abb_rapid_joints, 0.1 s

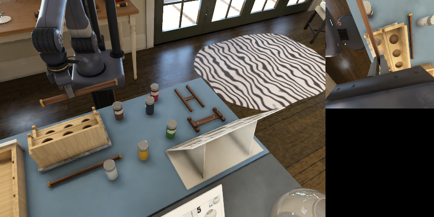R joints 6 16 92 1 72 -111, 439 -36 253, 0 1 -100, 96 26 1, 7. Torso joints 542. Base. Camera 1051 166 820, -63 18 -75, 21 98 5
MoveAbsJ [6.0,15.6,91.9,0.8,72.5,-111.4], vmax, fine, tool0;
g_MoveTo 7.2;
Set_torso [541.5];
Set_base [0.0,0.0,0.0];

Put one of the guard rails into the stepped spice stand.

MoveAbsJ [14.4,17.2,94.6,0.4,68.2,-119.7], vmax, fine, tool0;
g_MoveTo 0.0;
Set_base [0.0,-0.1,0.0];
